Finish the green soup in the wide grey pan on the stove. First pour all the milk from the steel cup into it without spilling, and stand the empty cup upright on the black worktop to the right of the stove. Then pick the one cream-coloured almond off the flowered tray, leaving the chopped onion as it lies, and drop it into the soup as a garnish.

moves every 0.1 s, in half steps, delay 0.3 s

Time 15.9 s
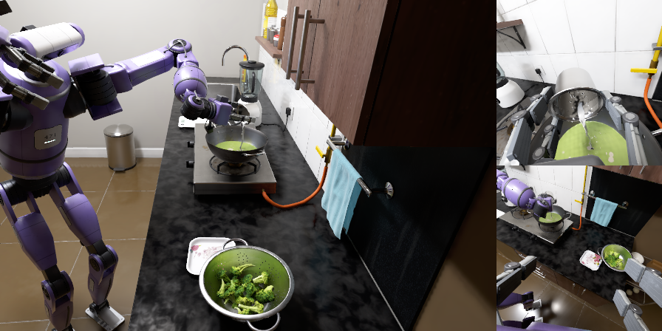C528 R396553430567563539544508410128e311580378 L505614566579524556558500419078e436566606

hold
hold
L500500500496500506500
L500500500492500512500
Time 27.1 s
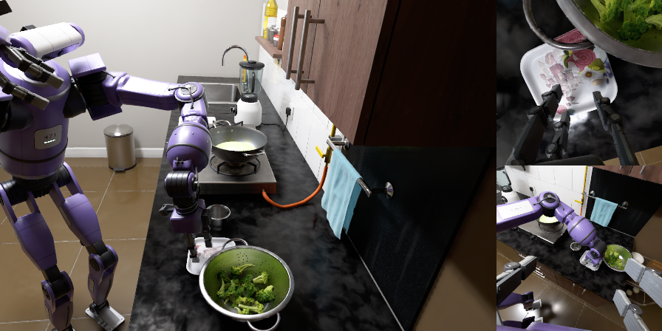C528 R396553430567563539544508410128e311580378 L474678440514599505477508403047e460586515

L504508486500554514500e496516492
L502506490500542512500
L502504496500528508500
L500500500500514502500
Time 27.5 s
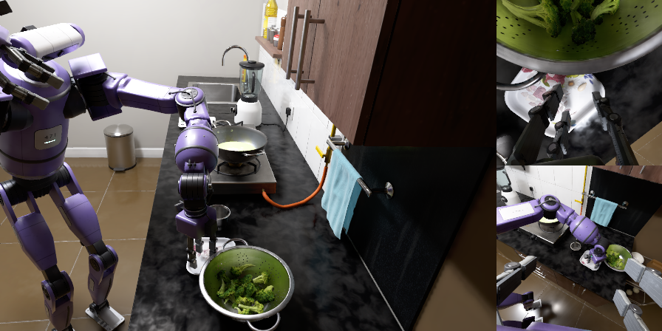C528 R396553430567563539544508410128e311580378 L476680435504600500439502421045e460590513

L500500500500504500500
L500500500
hold
L500502500500500500490
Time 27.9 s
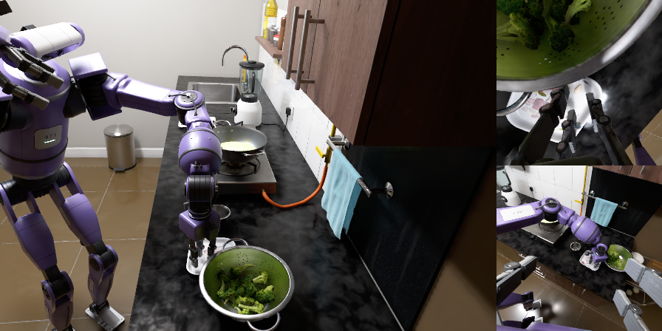C528 R396553430567563539544508410128e311580378 L476680435500600500429500430026e459591513

L500504500
L500508500
L500510500
L500512500
